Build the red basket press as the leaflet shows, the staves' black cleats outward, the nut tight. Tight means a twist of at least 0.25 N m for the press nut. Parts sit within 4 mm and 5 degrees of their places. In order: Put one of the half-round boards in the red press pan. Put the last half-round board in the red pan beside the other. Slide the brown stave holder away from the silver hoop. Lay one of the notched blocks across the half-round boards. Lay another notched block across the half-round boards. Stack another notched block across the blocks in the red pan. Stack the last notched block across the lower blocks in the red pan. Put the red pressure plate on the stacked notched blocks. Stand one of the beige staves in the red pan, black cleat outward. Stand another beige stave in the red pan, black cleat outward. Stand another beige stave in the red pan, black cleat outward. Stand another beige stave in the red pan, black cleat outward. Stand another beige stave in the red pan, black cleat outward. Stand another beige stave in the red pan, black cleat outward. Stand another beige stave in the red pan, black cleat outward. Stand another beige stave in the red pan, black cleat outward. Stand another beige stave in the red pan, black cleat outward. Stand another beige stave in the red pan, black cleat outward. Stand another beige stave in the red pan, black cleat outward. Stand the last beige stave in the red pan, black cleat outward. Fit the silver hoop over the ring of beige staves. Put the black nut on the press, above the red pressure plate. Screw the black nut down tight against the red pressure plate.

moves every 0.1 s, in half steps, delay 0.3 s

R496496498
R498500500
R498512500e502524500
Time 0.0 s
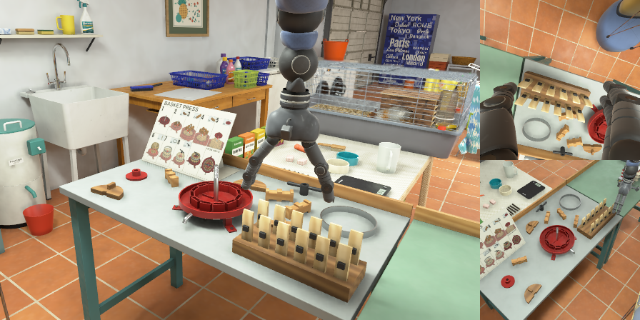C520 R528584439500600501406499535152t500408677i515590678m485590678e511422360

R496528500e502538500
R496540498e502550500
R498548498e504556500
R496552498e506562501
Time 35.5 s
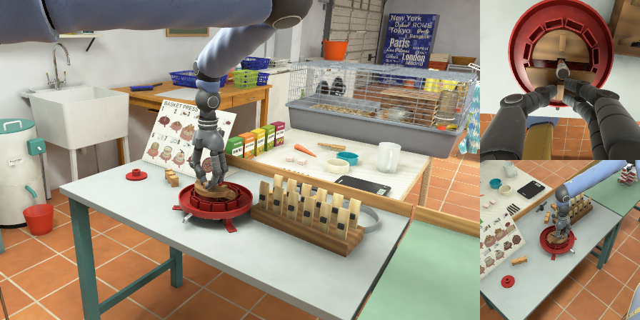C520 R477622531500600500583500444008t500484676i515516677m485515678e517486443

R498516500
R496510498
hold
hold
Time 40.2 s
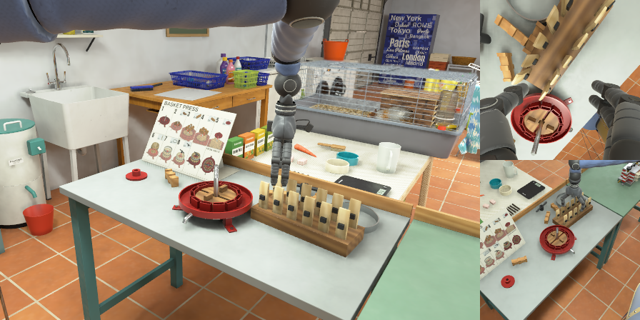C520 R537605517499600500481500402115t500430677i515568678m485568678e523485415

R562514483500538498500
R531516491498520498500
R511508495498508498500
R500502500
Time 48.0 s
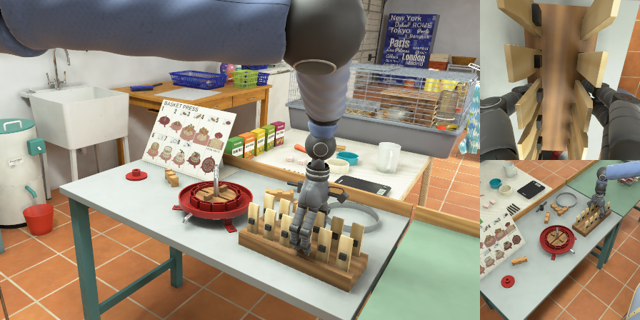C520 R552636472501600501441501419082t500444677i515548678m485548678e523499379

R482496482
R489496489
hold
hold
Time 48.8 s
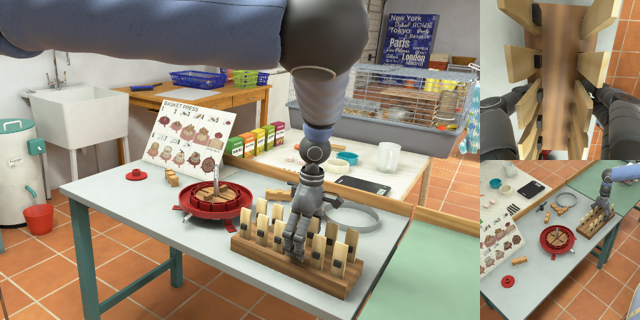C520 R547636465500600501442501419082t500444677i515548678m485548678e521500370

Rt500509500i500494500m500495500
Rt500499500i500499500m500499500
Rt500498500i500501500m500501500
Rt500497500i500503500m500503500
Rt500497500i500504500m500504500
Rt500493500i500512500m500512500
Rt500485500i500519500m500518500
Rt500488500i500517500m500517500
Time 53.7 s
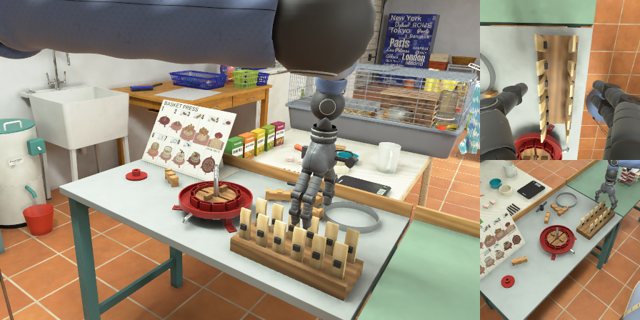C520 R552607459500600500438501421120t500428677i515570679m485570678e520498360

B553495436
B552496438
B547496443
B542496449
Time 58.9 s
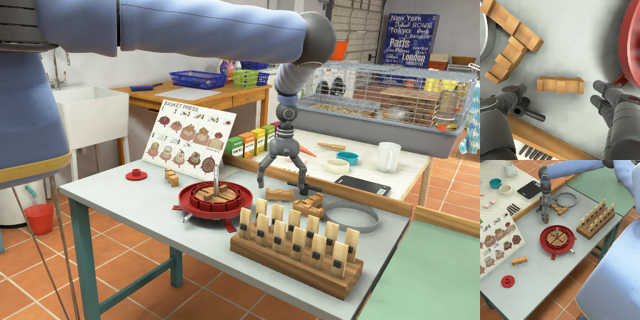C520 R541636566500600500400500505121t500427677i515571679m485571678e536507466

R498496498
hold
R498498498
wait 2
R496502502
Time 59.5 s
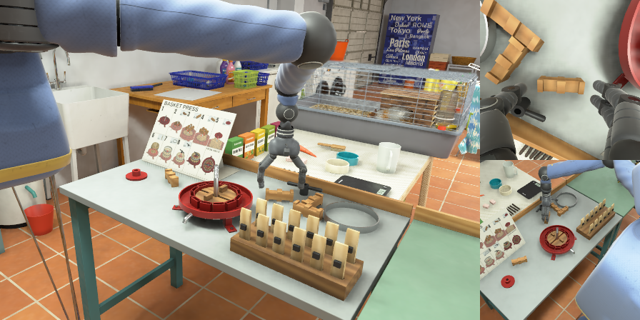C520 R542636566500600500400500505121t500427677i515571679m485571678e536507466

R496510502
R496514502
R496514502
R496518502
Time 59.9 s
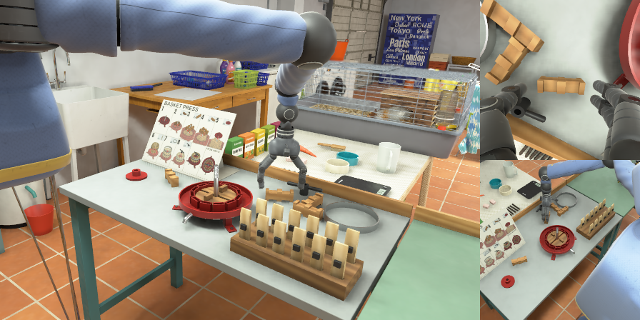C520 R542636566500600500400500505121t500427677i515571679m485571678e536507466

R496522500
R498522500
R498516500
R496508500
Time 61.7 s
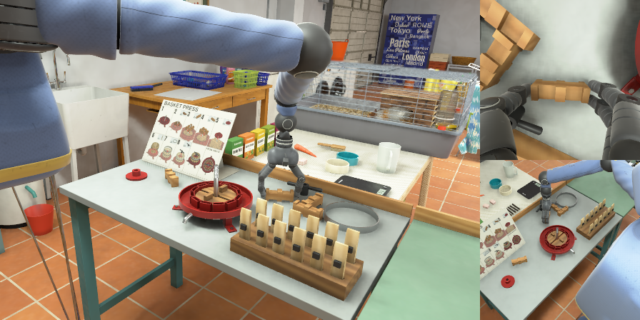C520 R541645566500600500400500505100t500439677i515561679m485561678e535513467

R496492500t500520499i500483499m500482499
R490482495500496500500t500518499i500485499m500484499
R481466488500490500500t500515499i500487499m500486499
R464446478500480500500t500511499i500490499m500489499
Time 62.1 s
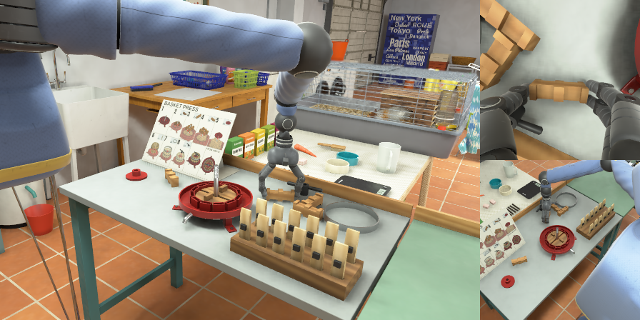C520 R541644566500600500400500505097t500438678i515557679m485557678e535513467

R445428466500468500500t500508500i500493500m500492500e515450469
R430420458500460500500t500506500i500496500m500494500e516444464
R421418453500456500500t500505500i500497500m500496500
R417420449498452500500t500504500i500498500m500497500
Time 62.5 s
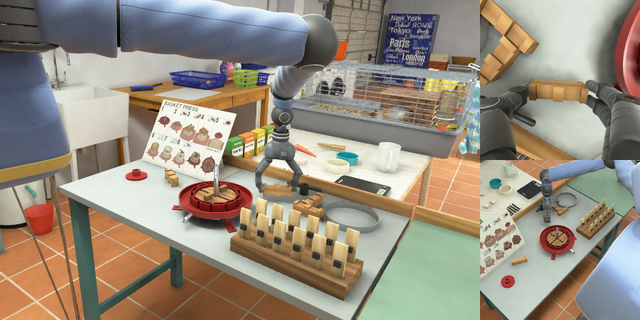C520 R536637563500600500400500495097t500437677i515556678m485556678e537508464

R417420449498450502500t500503500
R415426449498450502500t500503500i500499500m500497500e505450470
R413438446498450502500t500502500e500432480
R411464448498450502500m500498500e497436492
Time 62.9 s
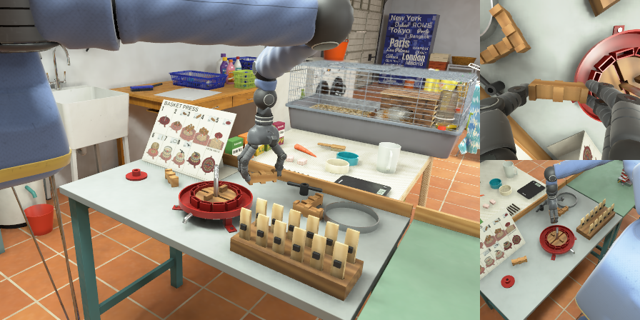C520 R520620552501600501407502462098t500436676i515557678m485557678e540496454

R415500451498452502500e498472498
R426532456498458502500e502508498
R447548466498468502500t500502500i500499500e504536498
R466540480500480502500e505548494
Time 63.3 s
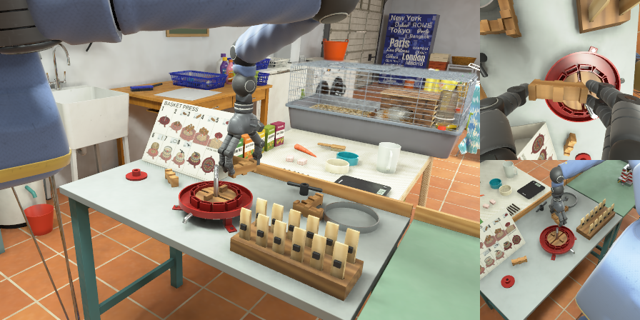C520 R503610541501600501427502432099t500436676i515557678m485557678e541483449

R481524490e505532492
R490510495500498502500e503516494
R496500500
Rt500503501
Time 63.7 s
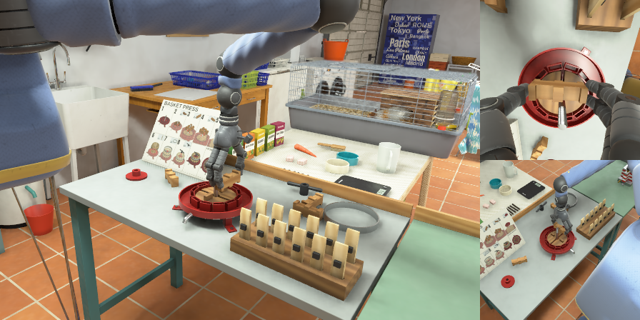C520 R493619535501600501442501418099t500435676i515557678m485557678e541487449

hold
hold
Rt500504500i500498500m500497500
Rt500505500m500496500
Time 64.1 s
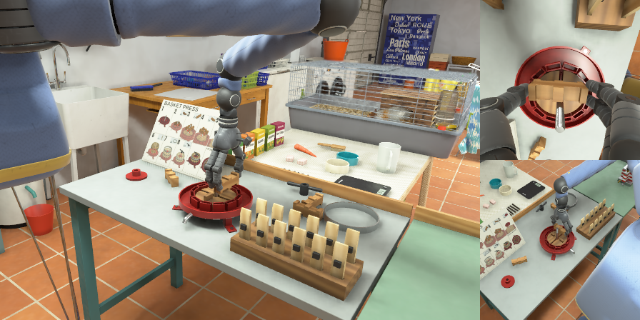C520 R492620534500600500443500418099t500435676i515557678m485557678e541489449

Rt500506500i500497500
Rt500505500
Rt500504500
Ri500498500
Rt500503500m500497500
hold
hold
Rt500503500
hold
hold
R496498502
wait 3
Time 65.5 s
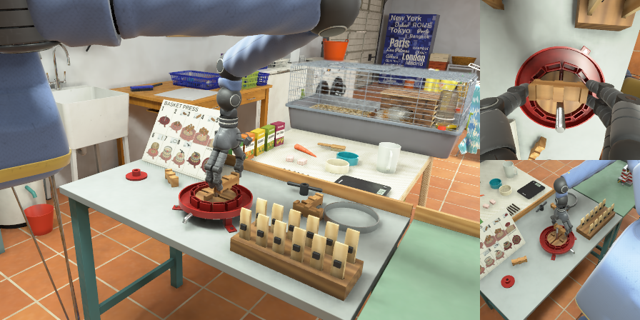C520 R492620534500600500443500418099t500436676i515557678m485557678e541489449

R490502501
R484506502498498498500i500499500
R481508504
R483508504498498500500
R488510503
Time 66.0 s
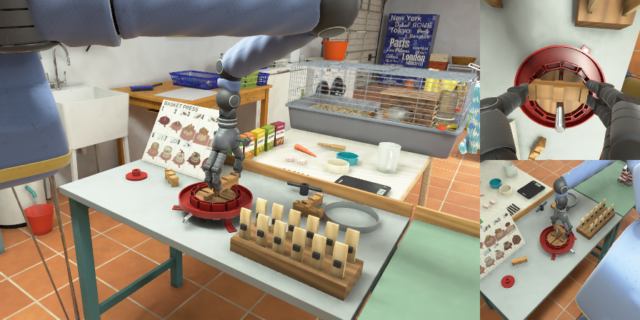C520 R491621535500600500443500418099t500436676i515557678m485557678e541489450

R492510501
R494518501
R494524501
R494526501
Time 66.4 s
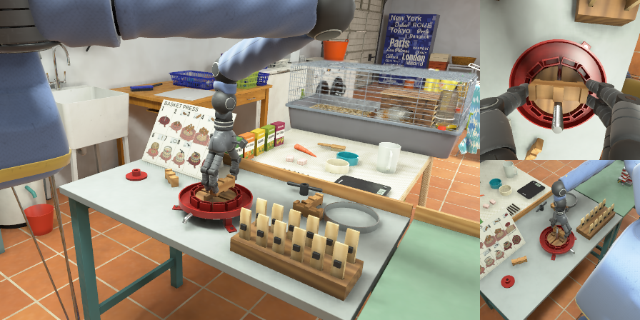C520 R489624535500600499444499417099t500436676i515557678m485557678e540491453

R494520501
R496510502
hold
hold
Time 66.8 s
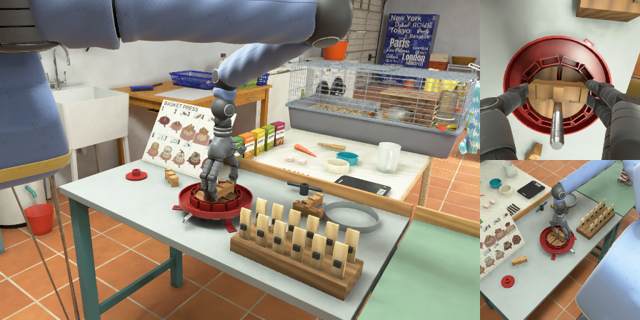C520 R488629536500600499444499417099t500436676i515557678m485557678e540495455

Rt500502500m500498500
Rt500501500i500499500m500499500
Rt500499500i500501500m500501500
Rt500498500i500502500m500502500
Rt500496500i500504500m500504500
Rt500495500i500505500m500505500
Rt500490500i500513500m500515500
R496498500t500494500i500511500m500515500
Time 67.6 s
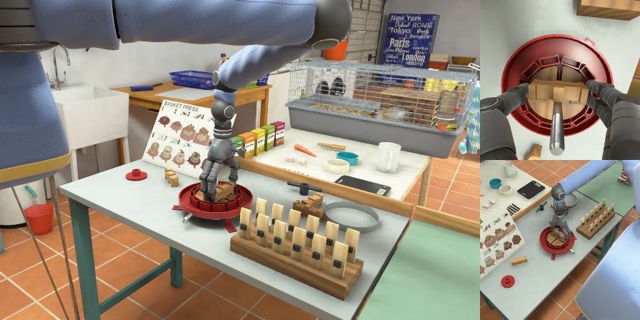C520 R488630536500600499444499417101t500435676i515558678m485558677e540496455

Rt500497500m500509500
Rm500501500
hold
hold
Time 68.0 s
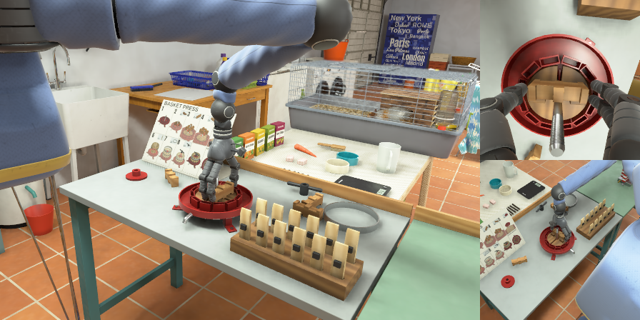C520 R488630536500600499444499417121t500426676i515568678m485570678e540496455

hold
R498492500
R496484502500498500500
R489468511500494500500
R479458524500490500500
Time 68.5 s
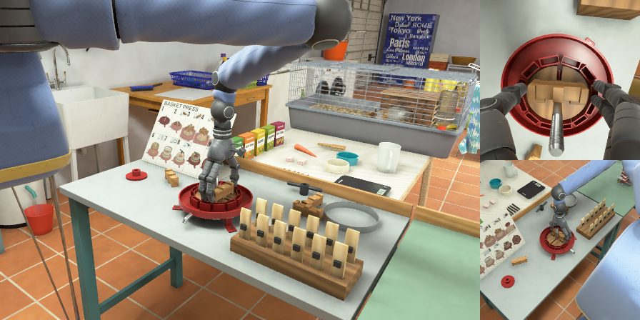C520 R488630536500600499444499417122t500427676i515571678m485572678e540496455

R461462544500480500500e482476550
R445474564500470500500e474480576
R433490583500462500500e463492597
R426504593500458500500e454506608
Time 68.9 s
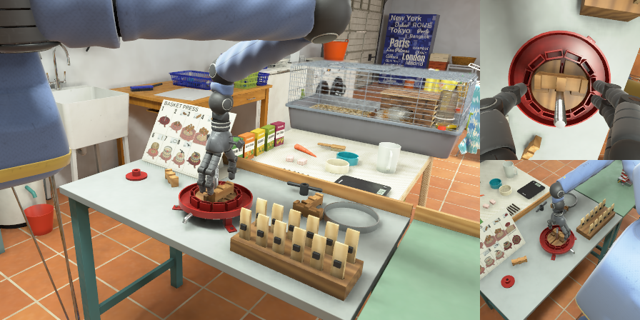C520 R485623539500600500449500414122t500427676i515571678m485572678e539493457

R422514592500456500500e448512609
R422518590502456500500e445516603
R422516592502456500500e441514600
R424518592502456500500e437516596
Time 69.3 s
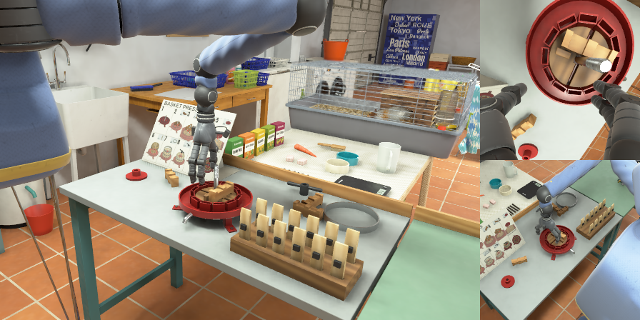C520 R471623557500600499474499403122t500427676i515571678m485572678e531490477

R421518596502456500500e431516595
R424520592502458500500e430514589
R426522589502458500500e426514585
R433522581502462500500e430514575
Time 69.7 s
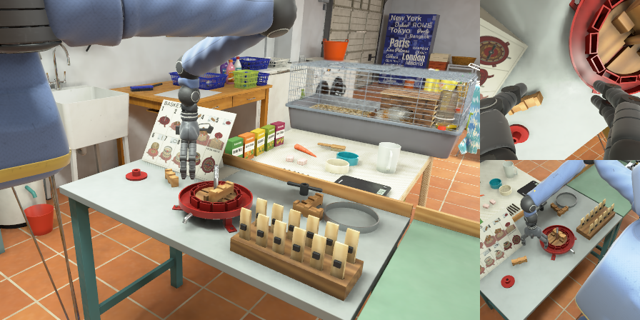C520 R455627576500600499507499400122t500427676i515571678m485572678e518492499

R443528564502470500500
R461522546502478500500
R479518524502488500500
R491510507
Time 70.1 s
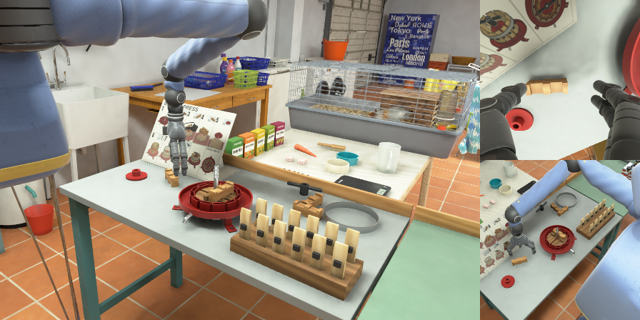C520 R440632594500600499536499407122t500427676i515571678m485572678e502495518

R498504500
R498500500502500500500
hold
hold
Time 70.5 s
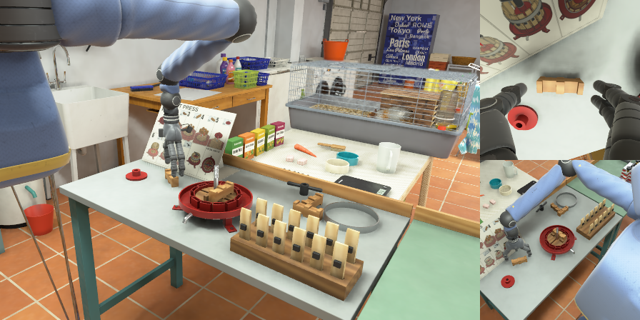C520 R436636599500600500543500410122t500427676i515571678m485572678e495497524

hold
R496502498
R494508497500498500500
R492510497
R494508499
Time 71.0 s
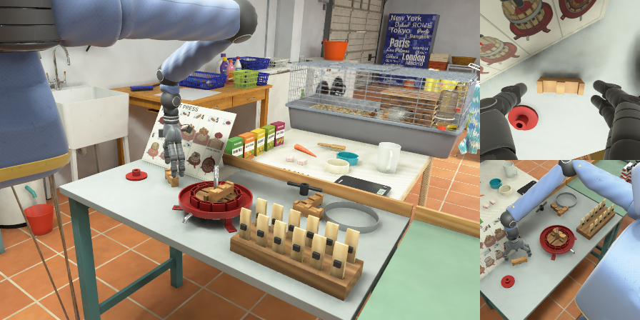C520 R436636599499600500543501410122t500427676i515571678m485572678e495498524

R496508500
R496510500
R496516500
R496524500
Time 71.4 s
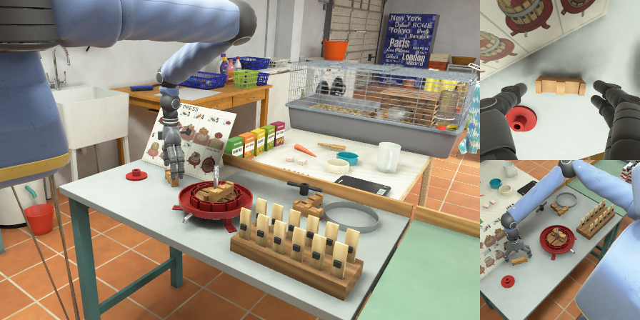C520 R435638599499600500544501410122t500427676i515571678m485572678e495499524

R496524500
R498518500
R498508500
R498502500
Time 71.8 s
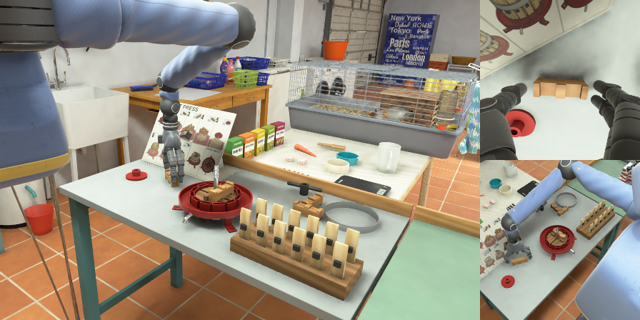C520 R435643599499600500544501410122t500427676i515571678m485572678e494502524

hold
hold
Rt500510500i500492500m500491500
Rt500513500i500489500m500487500
Ri500489500m500488500
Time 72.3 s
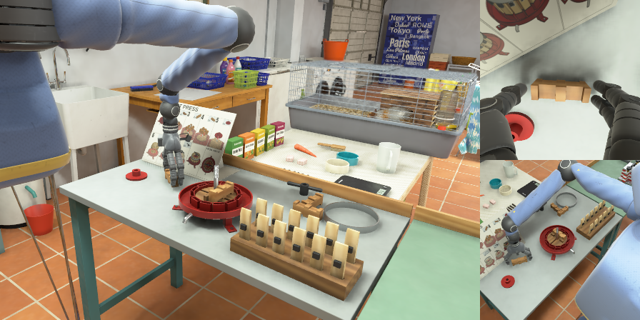C520 R435645599499600500544501410122t500427676i515571678m485572678e494504525

Rt500499500i500499500m500499500
Rt500504501i500496500m500495501
Rt500512501i500491501m500490501
Rt500521499i500484500m500483500
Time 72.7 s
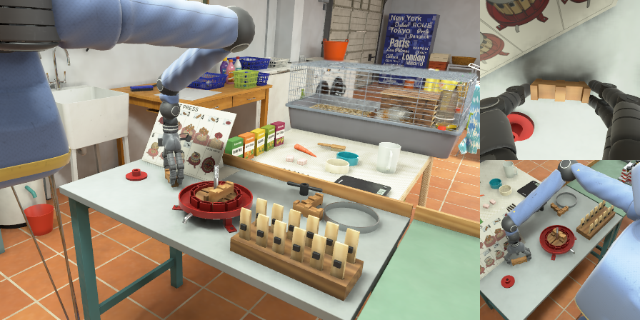C520 R435645599499600500544501410100t500438676i515561678m485561678e494504525

Rt500519499i500485500
R498496500t500521498i500484499m500482499
R498494498
R503486492500504500500t500518499i500485499m500483499
R510474483500510500500t500516499i500487499m500486499
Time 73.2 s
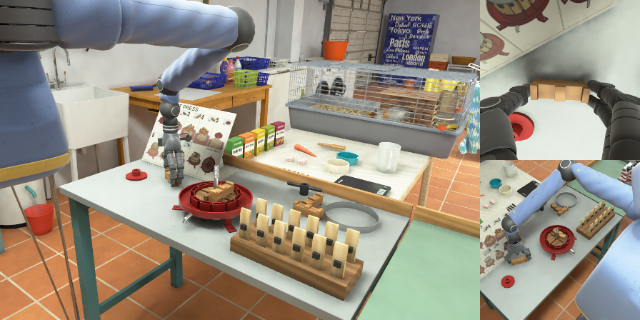C520 R435645599499600500544501410097t500440677i515559679m485559678e494504525

R524460464500520500500t500513500i500490500m500489500
R540452442500532500500t500510500i500493500m500491500
R554448425500542500500t500508500i500495500m500494500
R559448416500548500500t500506500i500496500m500495500e575472420
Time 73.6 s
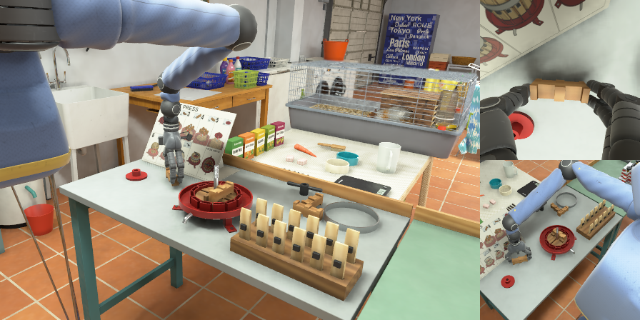C520 R436642597499600501541501409096t500440677i515558678m485558678e496502523

R564448412498550500500t500505500i500497500
R562452412498550500500m500495500
R562456410498552500500
R566456409498554500500t500506500
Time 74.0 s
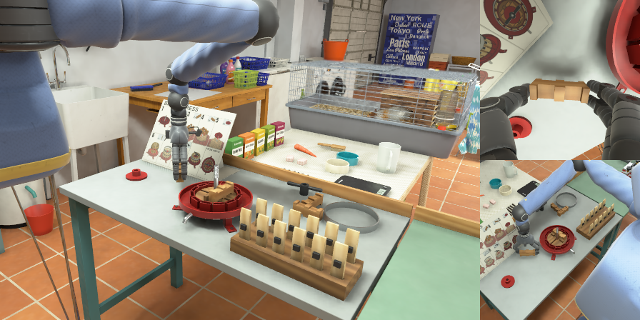C520 R447632583500600502513502401098t500439677i515559678m485559678e511497508

R564462410498552500500t500507500i500496500e557482400
R564468412498550500500i500495500m500494500e551486399
R552478425498542500500t500508500e542496410
R538492444498532500500e529502433
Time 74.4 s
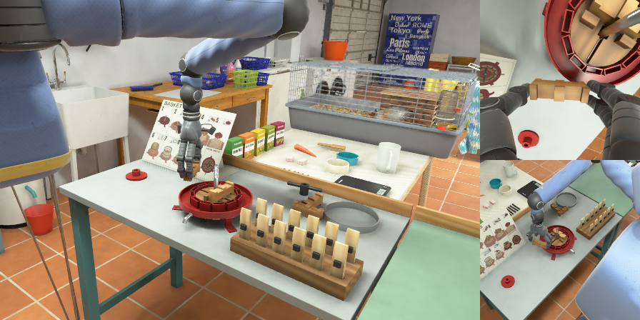C520 R462623564500600502475502403098t500438677i515559678m485559678e526493487

R522500466498520500500
R509504487498510500500
R500504496
hold
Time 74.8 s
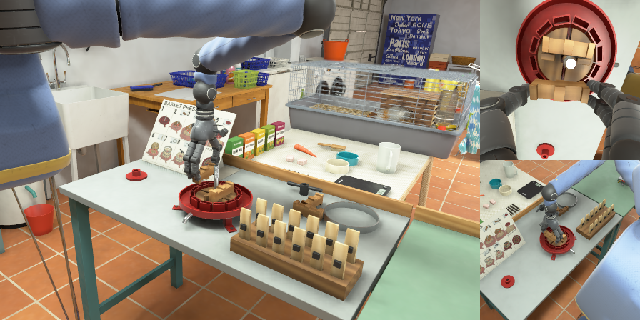C520 R474618548500600502446501416098t500439677i515559678m485559678e535491469

hold
hold
hold
hold
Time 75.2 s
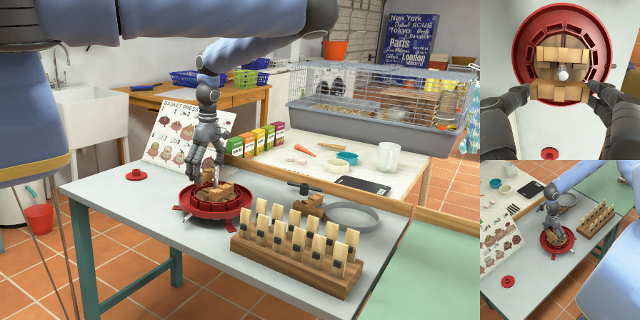C520 R475619546500600501443501418098t500439677i515559678m485559678e536491467

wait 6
R502504496
R507510491
R507512489
R507512491500498500500
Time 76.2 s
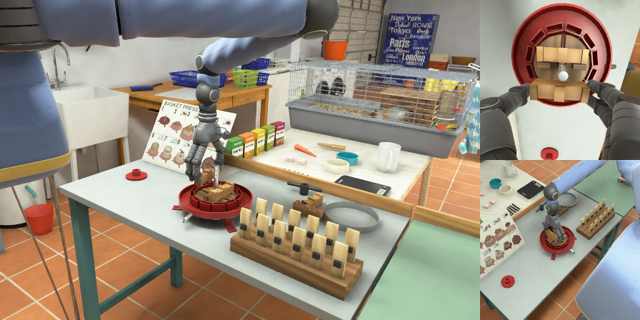C520 R475619546500600501443501418098t500439677i515559678m485559678e536491467

R503512494
R500514496
R498520498
R500526498
